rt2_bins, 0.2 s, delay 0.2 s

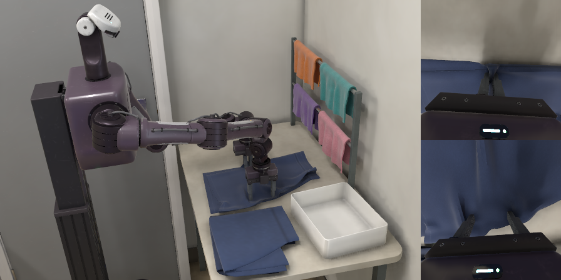R 571 -35 17, 0 0 -100, 100 -2 0, 75. L 575 175 17, 0 0 -100, 100 -2 0, 8. Base. Camera 155 -1503 1081, 14 87 -47, 98 -19 -7

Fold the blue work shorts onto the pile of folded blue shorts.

0 128 127 126 128 128 128 105 128 128 128 128 128 128 241 128 128 128
